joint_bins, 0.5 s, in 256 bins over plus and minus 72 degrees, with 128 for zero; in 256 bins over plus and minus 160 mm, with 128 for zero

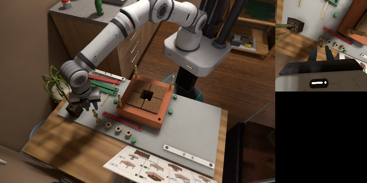R joints 1 55 55 0 70 -55, 770 -7 186, 0 0 -100, -81 59 0, 28. Torso joints 489. Camera 857 387 797, -39 -42 -82, -72 70 -1

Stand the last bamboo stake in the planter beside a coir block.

128 132 131 128 121 128 64 128
